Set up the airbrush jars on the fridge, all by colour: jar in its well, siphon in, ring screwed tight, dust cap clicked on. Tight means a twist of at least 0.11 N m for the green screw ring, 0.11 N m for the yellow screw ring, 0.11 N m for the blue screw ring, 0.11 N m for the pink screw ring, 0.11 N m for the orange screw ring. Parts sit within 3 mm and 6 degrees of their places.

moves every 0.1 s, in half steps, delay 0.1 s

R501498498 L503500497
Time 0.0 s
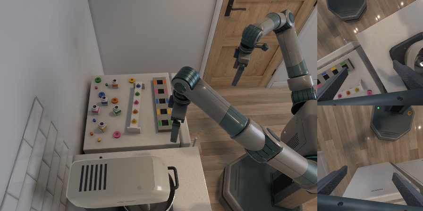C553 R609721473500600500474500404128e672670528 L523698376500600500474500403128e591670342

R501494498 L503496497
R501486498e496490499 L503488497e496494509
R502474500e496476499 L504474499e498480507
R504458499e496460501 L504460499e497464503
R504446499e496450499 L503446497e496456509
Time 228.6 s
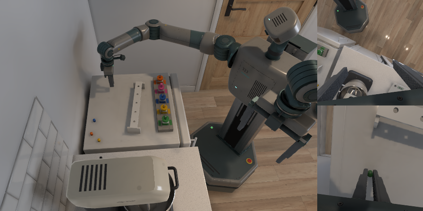C553 R438762488499600500509500400014e499701549 L579653333500600500564500423128e659616333

R605460420e496488494
R605462420
R605462418
R607464418
R607466416
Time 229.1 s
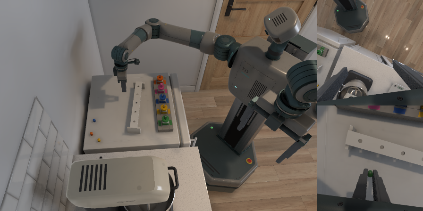C553 R462753469499600500509500400014e498699547 L579653333500600500564500423128e658615333

R605470416
R605472416
R607472416
R607472418e473492428
R607474418
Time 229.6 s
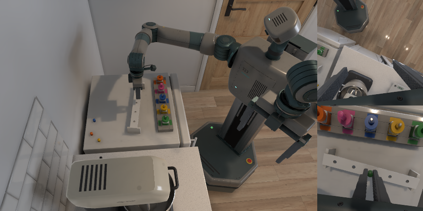C553 R482748453499600500509500400014e493699536 L578653333500600500564500423128e658616333

R607478418
R607480416
R605484416e478488398
R603488418e482474400 Le498500498
R597496426e486474408
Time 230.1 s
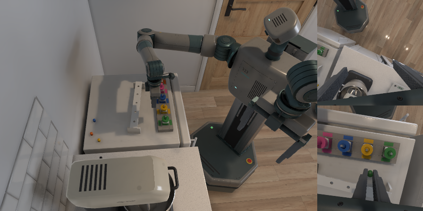C553 R504745435500600500509500400014e488696516 L579653333500600500564500423128e658616333

R585504437e492490412
R561512455e495506436
R536514473e499508458
R518512488e500506480
Re500504492 Le494504498
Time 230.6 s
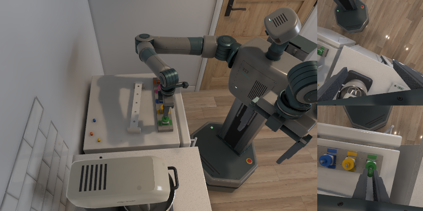C553 R516747425500600500509500400014e486695504 L579653333500600500564500423128e659615333

hold
hold
hold
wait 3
R500498502
hold
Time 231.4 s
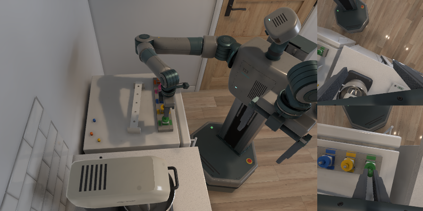C553 R516747425500600500509500400014e486695504 L579653333500600500564500423128e658616333

R500498502
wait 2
R502500502
R502502502
R502506502
R502510502
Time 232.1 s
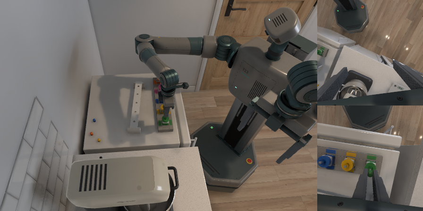C553 R516748426500600500509500400014e486695504 L579653333500600500564500423128e658616333

R502512502
R504512502
R504512500
R502512500
R502514500
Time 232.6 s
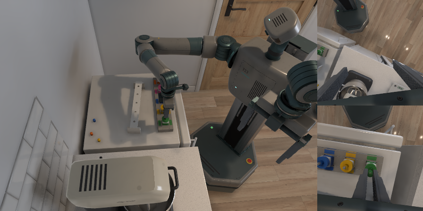C553 R516751426500600500509500400014e486697504 L579653333500600500564500423128e658616333

R502514500
R502514502
R502512502
R502512502
R502510502
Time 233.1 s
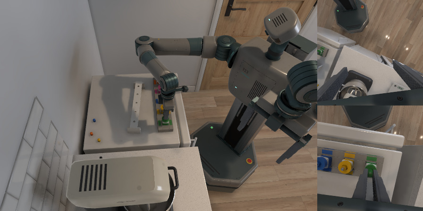C553 R516753426500600499509499400014e487699505 L579653333500600500564500423128e658616333

R502512502
hold
hold
R502504502
R502498502500500500514
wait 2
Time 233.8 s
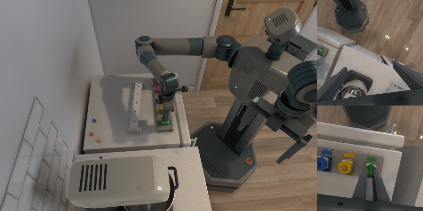C553 R516754426500600500509500400028e487699505 L579653333500600500564500423128e658616333

R502496500
R502494500
R502482500
R500468500
R488454498
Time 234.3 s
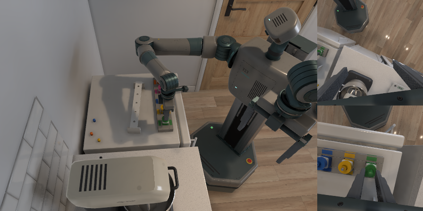C553 R516752426500600499509499400028e487698504 L579653333500600500564500423128e658616333

R472452492500498502500
R438464481500496504500
R406484472500494506500
R383502466500494506500
R373514464500494506500
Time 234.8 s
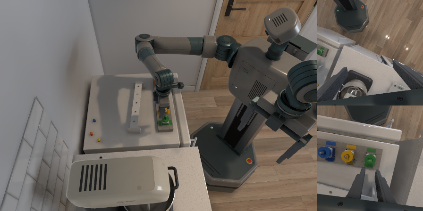C553 R502745421498600499512500401028e486695503 L579653333500600500564500423128e658616333

R371522464498492508500e500508480
R371528464498492508500e500506476 Le494502498
R371530464498494508500
R371534462498494508500
R371534462498494508500
